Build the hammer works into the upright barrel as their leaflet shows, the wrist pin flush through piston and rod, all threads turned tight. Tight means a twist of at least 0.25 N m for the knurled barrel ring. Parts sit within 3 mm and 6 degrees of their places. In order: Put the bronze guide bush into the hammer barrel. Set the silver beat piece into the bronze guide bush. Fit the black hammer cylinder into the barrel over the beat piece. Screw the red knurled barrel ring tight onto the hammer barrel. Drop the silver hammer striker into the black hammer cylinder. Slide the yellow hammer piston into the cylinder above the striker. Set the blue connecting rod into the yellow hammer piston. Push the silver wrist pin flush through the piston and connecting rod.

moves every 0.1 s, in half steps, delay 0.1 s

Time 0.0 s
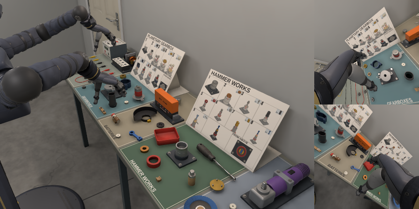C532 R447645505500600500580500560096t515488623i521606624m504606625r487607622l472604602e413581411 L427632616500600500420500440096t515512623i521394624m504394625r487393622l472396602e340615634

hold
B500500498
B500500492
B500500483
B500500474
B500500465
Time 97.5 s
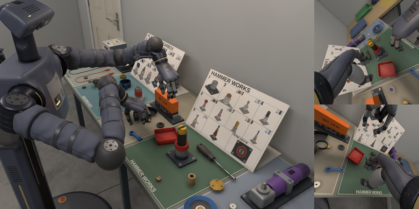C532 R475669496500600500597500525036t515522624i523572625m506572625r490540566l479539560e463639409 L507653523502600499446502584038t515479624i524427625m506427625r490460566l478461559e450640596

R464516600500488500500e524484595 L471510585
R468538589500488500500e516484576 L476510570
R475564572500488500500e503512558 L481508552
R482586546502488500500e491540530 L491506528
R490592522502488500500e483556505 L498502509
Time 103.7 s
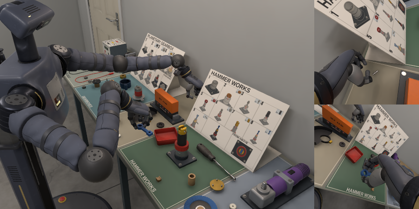C532 R481667480500600500591500542018t515530624i524563625m506563625r490543556l478542551e457634393 L547691568498599490403500525008t517470607i518437608m506456574r490460566l478461559e447648595

R534488400 L500558500498480500500t500499500i500501500m499500500r500500501l501500500
R536488400 L500532500t501494498i501505498m500500499r500500499l500500499
R536488398t503525491 Lt500500501i499496502m500500502r500500501l500500501
R536488398e428478440 Lt500500501
R536490400
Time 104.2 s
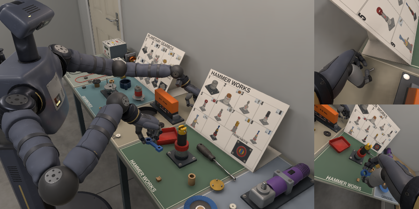C532 R490663453500600500591500542018t515530624i524563625m506563625r490543556l478542551e438630372 L547702568499599488401500514005t518468605i518440607m506457574r490460565l479461559e446653593

R536494400 L498500500
R536500400
R535506404
R532510411
R527510426
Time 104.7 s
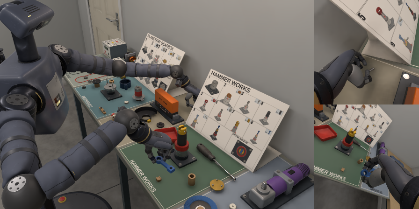C532 R500663427500600500591500542018t515530624i524563625m506563625r490543556l478542551e422627361 L547702568499599489401500514007t517469606i518438608m506456574r490460566l479461559e446653593

R520508445
R509506472
R502502491
hold
hold
L500516500500504500500
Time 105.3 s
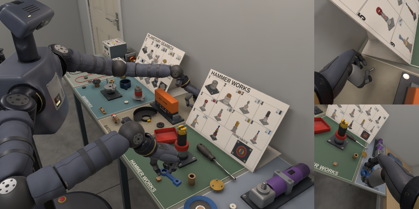C532 R503665417500600500591500542018t515530624i524563625m506563625r490543556l478542551e418626359 L547702568499599489401500514007t517469606i518438608m506456574r490460566l479461559e446653593

L500534500500508500500
L498538500
L498528502
L500514502
L500506500
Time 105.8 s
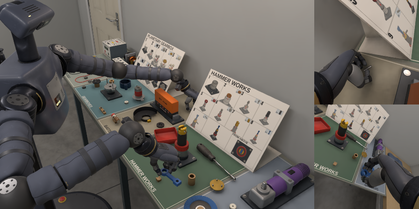C532 R503665417500600500591500542018t515530624i524563625m506563625r490543556l478542551e418626359 L547708568498599489402500517007t517469606i518438608m506456574r490460566l479461559e446656591

hold
Lt500496500i500504500
Lt500495500i501505500
Li501505500
Li501505500
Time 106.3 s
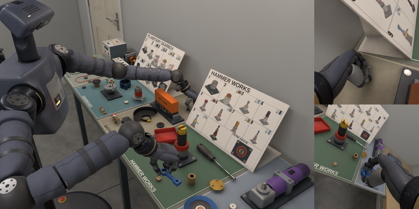C532 R503665417500600500591500542018t515530624i524563625m506563625r490543556l478542551e418626359 L547709568498599489401500517002t517466606i518441608m506456574r490460566l479461559e446656591

Li500505500
Lt500499500i500505500
Lt500500499i500502499m500500499
Lt501495496i501505496m500500497r500500498l500500498
Lt502490494i502509494r500500497
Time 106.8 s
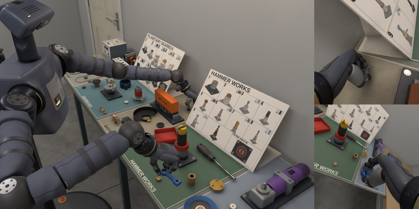C532 R503665417500600500591500542018t515530624i524563625m506563625r490543556l478542551e418626359 L547709568498599489401500517000t517464606i519446608m506457574r490460566l479461559e446656591

Li502509494m500500497r500500497l501500497
Lt501489495i502511494m500500497r500500497
Lm500500497r500500497l501499498
Lm500500497r500500497l500500498
Lm500500497r500500497l500500498
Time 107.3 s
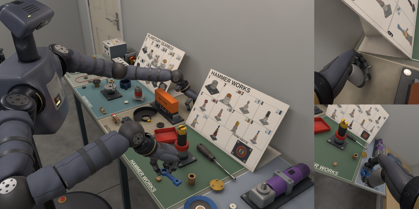C532 R503665417500600500591500542018t515530624i524563625m506563625r490543556l478542551e418626359 L547709568498599489401500517000t518463605i520446607m506456569r490460561l479460556e446656591

Rt504525491i497486495
R500498502502500502500 L500496500m500500497r500499498l500499498
R505492513509502506500 L500480500
R511484524517502513500 L500458500
R516480534524502518500 L500432502502496500500m500499498r499499498l500499499
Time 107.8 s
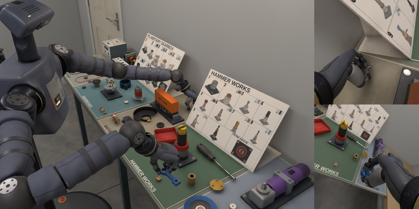C532 R504664418498600503591501541018t516530624i524564625m506562625r490543556l478542551e419626360 L547708568498599489402500517000t518463605i520447607m506456565r490459558l479460553e446655591

R519476539528504521500 L500410502502492502500e504462522
R518474543531504523500 L500396500502488502500e506454521
R519472545531504523500t501526491m500488495 L500388498502484502500r500498499l500499499
R520474543531504523500 L500386498502484502500
R520476543531504523500e537502524 L500386500502484500500
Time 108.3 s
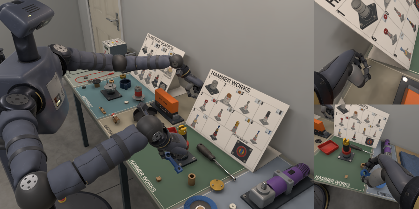C532 R508657430480594528591508540018t517530624i524564625m506562625r490543556l478542551e429628365 L547684568499600490400499509000t518463605i520447607m506455563r490458556l478458551e447646596

R520476543531504523500 L500388500502484500500
R519476545531506523500 L498388500502484502500
R519478545531504523500 L495388493502484502500
R518478543531504523500 L489392484504484501500
R518478543531504523500 L470414459502486502500e513458494
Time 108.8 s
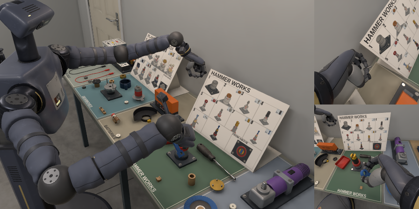C532 R512650443463576553590517540018t516530624i524564625m507562625r490543556l478542551e439630372 L547654568500600492400499493000t518463605i520447607m506455563r490457556l478458551e451634596

R519480545531504523500 L449438434502486502500
R517484550531504523500 L434466421502484502500
R518490552531504523500 L429486414502484502500
R520496551531506523500 L429498412502484502500
R520500551531506523500 L431502411502484502500
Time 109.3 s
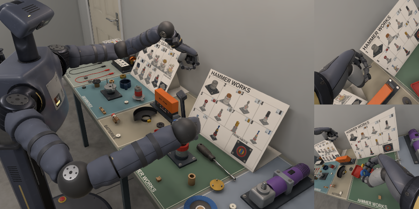C532 R517644458450545574587525543018t516530624i524564625m507562625r490543556l478542551e448636383 L531639549501600495403499477000t518463605i520447607m506455563r490457556l478458551e454629593

R520504551531504523500 L428502410502486502500e520496468
R518508554531504523500e519530537 L428502410502486502500e521476470
R518510552530504521500 L428502408502484502500e522454467
R515512546528504519500e508518523 L428506410503484504500e524444463
R513510536521504516500e510528531 L436530420503484504500e520452464
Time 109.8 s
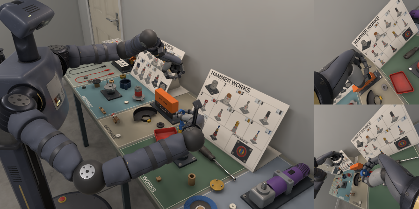C532 R522645471447515584583529547018t516530624i524564625m507562625r490543556l478542551e453643391 L515639528501600497406500465000t518463605i520447607m506455563r490457556l478458551e458624587

R509508527514502512500 L447558433502484502500e515466469
R505506517509502506500 L465582456502486502500e509476480
L482592479500486502500e504482489
L493582493500488502500e502486491
L497560496500492502500e502490491
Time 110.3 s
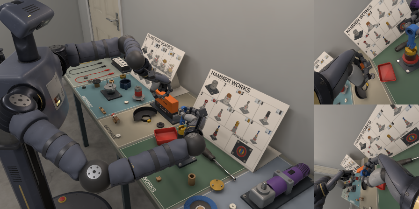C532 R524646477448500586581531549018t516530624i524564625m507562625r490543556l478542551e454648396 L503656513500600500412500452000t518463605i520447607m506455563r490457556l478458551e462615580

L500534498500496500500e501496496
hold
L500500500500500500500
Rt501526490m499488495
R498500500498500500500
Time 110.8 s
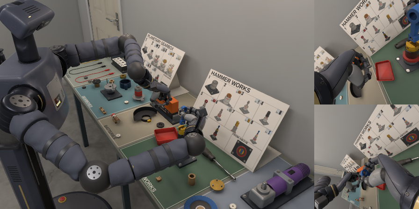C532 R524646477449500586582531549018t516530624i524564625m507562625r490543556l478542551e454648396 L502664513500600500414500448000t518463605i520447607m506455563r490457556l478458551e462614579

R495500505488498492500
R490498512477498484500
R489496516470498481500
R487500519470500481500
R489500518470500479500
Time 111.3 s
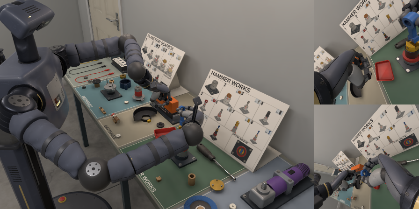C532 R522646479449520583584530545018t515530624i524564625m506563625r490543556l478542551e455644394 L502664513500600500414500448000t518463605i520447607m506455563r490457556l478458551e462614578

R490500514472498481500
R494502509482498489500e503474495
R497508505
R498510500
R500512500
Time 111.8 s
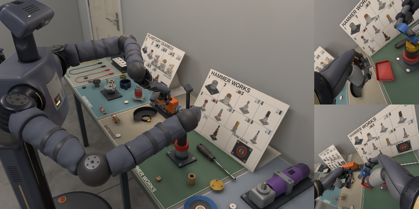C532 R521648482451539578587528541018t515530624i524564625m506563625r490543556l478542551e455638392 L502664513500600500414500448000t518463605i520447607m506455563r490457556l478458551e462614578

R500508500
Lt502489495i501511493
R498500502504500501500
R500500500511500506500
R505502493520500510500
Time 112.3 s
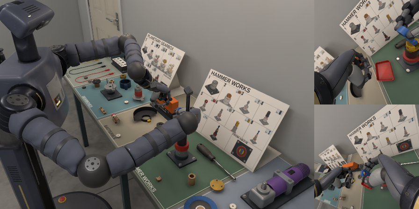C532 R521650482451536579587528541018t515530624i524564625m506563625r490543556l478542551e455639393 L502664513500600500414500448000t518463606i520447608m506455563r490457556l478458551e462614578

R508504486525500516500
R509506484528500517500
R509506484525500516500
R508506486521500514500
R504506491516500511500
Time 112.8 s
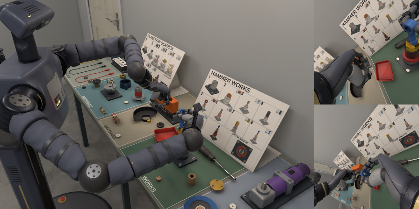C532 R523650478447509585583530548018t515530624i524564625m506563625r490543556l478542551e454648396 L502664513500600500414500448000t518463606i520447608m506455563r490457556l478458551e462614578

R503504493509500504500
hold
hold
hold
hold
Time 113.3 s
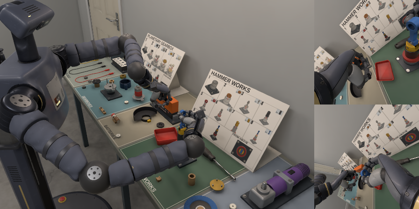C532 R523650477447505585582529549018t515530624i524564625m506563625r490543556l478542551e454649396 L502664513500600500414500448000t518463606i520447608m506455563r490457556l478458551e462614578

R495504495510500490500
R490510488520500478500
R485516486523500471500
R484516489519500470500
R489512494513500481500e488520500
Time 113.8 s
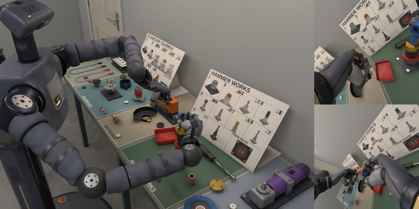C532 R521653475448502585585509552018t515530624i524564625m506563625r490543556l478542551e451655397 L502664513500600500414500448000t518463606i520447608m506455563r490457556l478458551e462614578

R493506497
R498502498499500504500
R498500500492500512500
R505500503488500521500
R512500508484500525500
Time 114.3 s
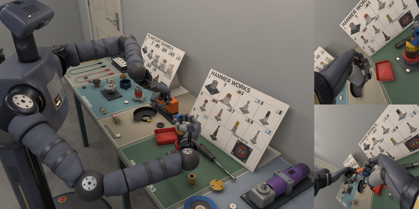C532 R520654475448502585585509552018t514530624i524563625m506563625r490543556l478542551e449657396 L502664513500600500414500448000t518463606i520447608m506455563r490457556l478458551e462614578

R514502510484498525500
R514502508488498521500t505525491m499487494
R509504506490500512500
R505506505495500505500
R503504504498500502500
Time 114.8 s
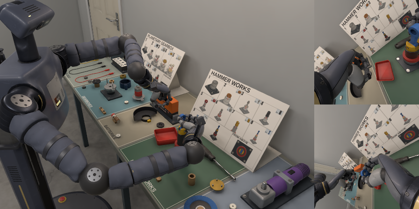C532 R523655477447502585581529550018t514530624i524563625m506563625r490543556l478542551e453652397 L503664513500600500414500448000t518463606i520447608m506455563r490457556l478458551e462614578

hold
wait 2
Rt501513496i499493498m500493497
Rt499500500i500499500m500499500
Rt500499500i500502500m500501500
Rt500498500i500503500m500503500
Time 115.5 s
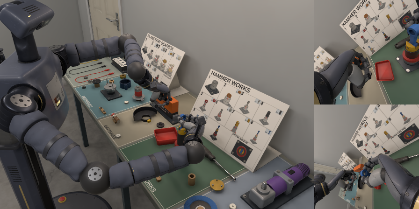C532 R524655477447502585581530550020t515528624i524564625m506563625r490543556l478542551e453651398 L502664513500600500414500448000t518463606i520447608m506455563r490457556l478458551e462614578

Rt500497500i500504500m500504500
Rt500493500i500508500m500508500r500499502l500499501
Ri500506500m500507500r500498506l501497503
Rr500499504l500499504
Rt500499500l500499503
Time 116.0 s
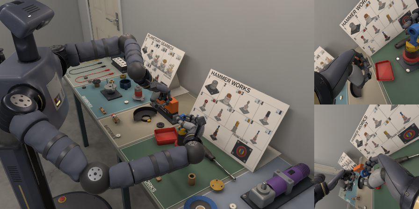C532 R524655477447502585581530550036t515521624i524572625m506572625r490541559l478540553e453651398 L502664513500600500414500448000t518463606i520447608m506455563r490457556l478458551e462614578

Rr500499505l500501504
Rr500499505
Rr500499504
Rr500500502l500500501 Lt503490495i501511492
hold
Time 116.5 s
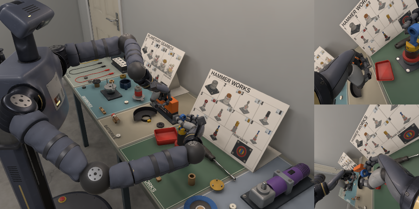C532 R524655477447502585581530550037t515521624i524573625m506572625r490540565l478540558e453651398 L502664513500600500414500448000t518463606i520447608m506455563r490457556l478458551e462614578

hold
R500500498l501499501 L500500498
R508500486 L508504486498500498500
R515500473 L517510472495500497500
R525498459 L527514458493500497500
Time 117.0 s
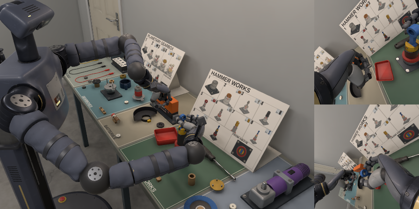C532 R525655475447502585581530550037t515521624i524573625m506572625r490540566l479539559e454651398 L504665511501600499414500449000t519463606i520447607m506455563r490457556l478458551e463615576

R531498447 L529516450491500496500
R536490440 L533516447491500494500
R537484438 L533516447491500494500
R536478440 L531516449491500494500
R533478445 L530516452491500496500
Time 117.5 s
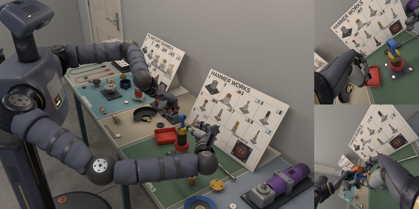C532 R533653462447502585581530550037t515521624i524573625m506573625r490540566l479539559e459645402 L511668499504600492414500448000t519463606i520447607m506455563r490457556l478458551e466618567

R526480456 L525514459493500495500
R514488477e535440567 L517510470
Re515470538 L507504484497500496500
L503500495e500494498
R498498498
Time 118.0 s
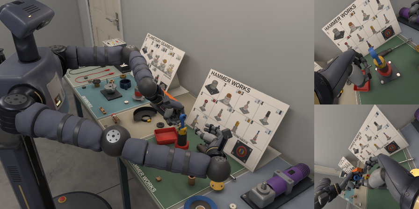C532 R538650453447502585581530550037t515521624i524573625m506573625r490540566l479539559e467632416 L517672489508599487414500448000t519463606i520447607m506455563r490457556l478458551e467622559

hold
R500500500
L501500496500504502500
L504500489502508502500
L506500487504508501500
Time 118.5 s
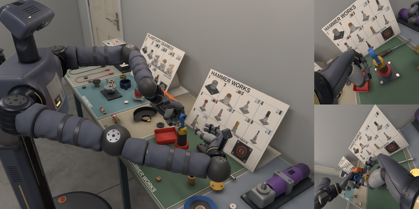C532 R538650453447502585581530550037t515521624i524573625m506573625r490540566l479539559e467632417 L517672489507599487414500449000t519463606i520447607m506455563r490457556l478458551e467621559

L506500489
L504500491
L505500493
hold
hold
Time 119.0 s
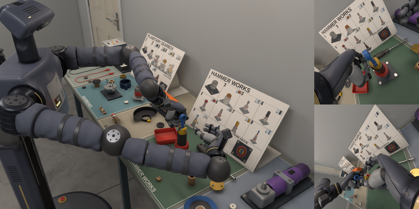C532 R538650453447502585581530550037t515521624i524573625m506573625r490540566l479539559e467632417 L519672486506599489412500452000t519463606i520447608m506455563r490457556l478458551e468621556

Lt501490495
hold
hold
hold
L500498498
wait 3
L501498494
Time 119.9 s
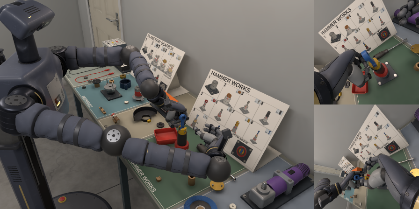C532 R538650453447502585581530550037t515521624i524573625m506573625r490540566l479539559e467632417 L519672486506599489412500452000t519463606i520447608m506455563r490457556l478458551e468621556

L504498491
L502498491
hold
hold
hold
Lt500495498i501506496
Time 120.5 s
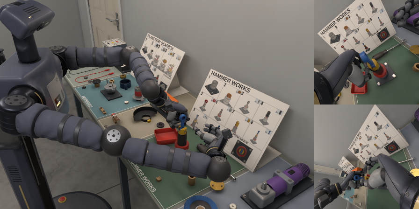C532 R538650453447502585581530550037t515521624i524573625m506573625r490540566l479539559e467632417 L520672484506599489412500452000t519463606i520446608m506455563r490457556l478458551e468621554

Lt499500500i500501500
Lt500502500i500499500
Lt500503500i499497500
Lt501504499i500496499
Lt500504500i499493499m500501503r500501502l500501501
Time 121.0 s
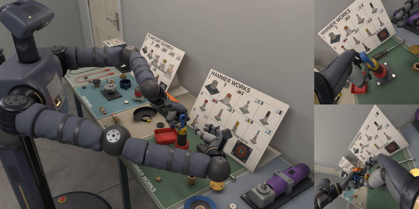C532 R538650453447502585581530550037t515521624i524573625m506573625r490540566l479539559e467632417 L520672484506599489412500452000t519465606i520444608m506455563r490457556l478458551e468621554

Lt499502500i499495500m500501506r500504503l501502505
Lm500500506r500501505l500501503
Lt499500501m500500506r500501504l501502505
Lm500500505r500499505l500500503
Lm500500504
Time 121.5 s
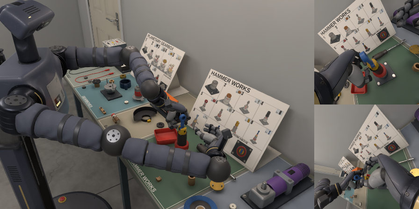C532 R538650453447502585581530550037t515521624i524573625m506573625r490540566l479539559e467632417 L520672484506599489412500452006t518468606i518438608m506456570r490459561l478460555e468621554

Lr500500503l500500502
hold
L497500507m500500501r500500502
L489500518r500500501l501500501
L482500524
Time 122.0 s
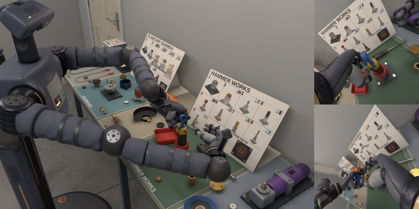C532 R538650453447502585581530550037t515521624i524573625m506573625r490540566l479539559e467632417 L519672485506599489412500452006t518468607i518438608m506456574r490459565l478460559e468621555

L478500522l501501501
L478502510
L479506494
L484506489
hold
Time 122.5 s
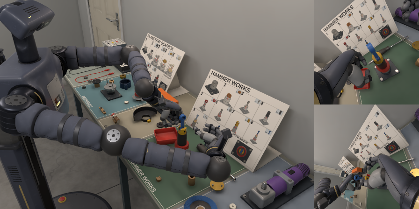C532 R538650453447502585581530550037t515521624i524573625m506573625r490540566l479539559e467632417 L514672488507599489412500452006t518468607i518438608m506456574r490459566l479461560e467621560

L498500498
hold
hold
L500500498
L503500493
L504500491
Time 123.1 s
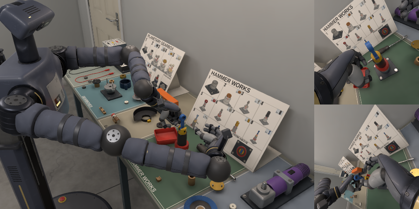C532 R538650453447502585581530550037t515521624i524573625m506573625r490540566l479539559e467632417 L513673487506599489412500452006t518468607i518438608m506456574r490459566l479461560e467622559

L506500489
L506500491i499500500
L506500491
L504498491
L504498491500500498500
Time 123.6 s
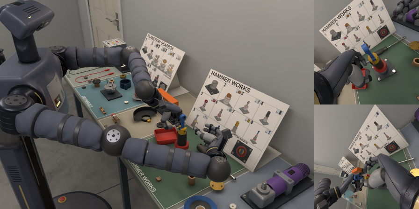C532 R538650453447502585581530550037t515521624i524573625m506573625r490540566l479539559e467632417 L515673484506599489412500452006t518468607i518438608m506456574r490459566l479461560e468622555

L506500491
L506500491e498494490
L505500493
hold
hold
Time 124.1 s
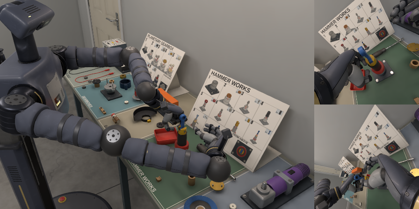C532 R538650453447502585581530550037t515521624i524573625m506573625r490540566l479539559e467632416 L516673482507599489412501452006t518468607i518438608m506456574r490459566l479461560e468621553

hold
hold
L485498519
L473492542t500502500i500498500
L466476557
L464460560t499503500i499497500
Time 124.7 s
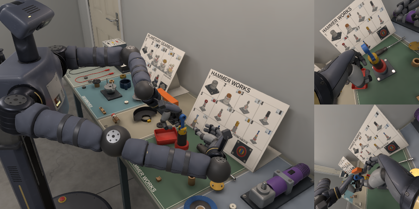C532 R538650452447502585581530550037t515521624i524573625m506573625r490540566l479539559e467632416 L514672486507599489412501452007t518468607i518438608m506456574r490459566l479461560e467621558

L464454560e489470563
L466454555t500503500i500498500
L470460546t500502500
L478468535i500499500
L490482520
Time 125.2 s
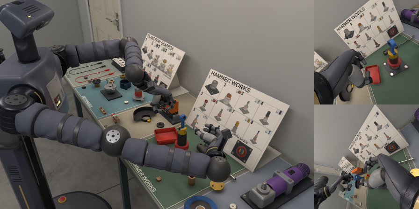C532 R538650453447502585581530550037t515521624i524573625m506573625r490540566l479539559e467632416 L504661501508599488412501452012t517472607i518434608m506456574r490459566l479461560e464615574

hold
hold
L500500498
hold
hold
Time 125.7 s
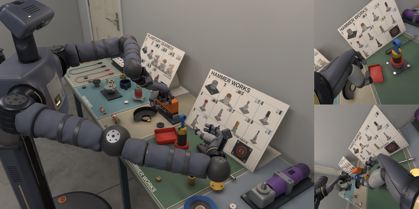C532 R538650453447502585581530550037t515521624i524573625m506573625r490540566l479539559e467632416 L503659503507599489412501452013t517473607i517434608m506456574r490459566l479461560e463614576

hold
hold
hold
hold
hold
